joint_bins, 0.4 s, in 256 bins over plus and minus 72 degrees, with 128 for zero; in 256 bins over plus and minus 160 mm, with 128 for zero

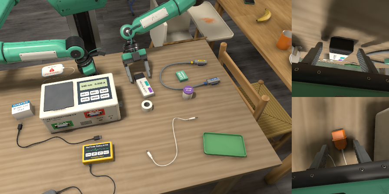R joints 75 36 -93 115 -105 69 -6, 485 -49 22, 2 28 -96, 100 -7 0, 58. L joints 79 40 -109 124 23 -77 100, 555 134 23, 69 -1 -72, 2 100 0, 80. Torso joints 590. Base. Camera 1257 -130 817, -57 24 -79, 39 92 -1

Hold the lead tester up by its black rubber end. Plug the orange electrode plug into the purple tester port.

127 128 127 128 126 127 128 102 128 128 128 127 128 128 127 139 128 128 128 128
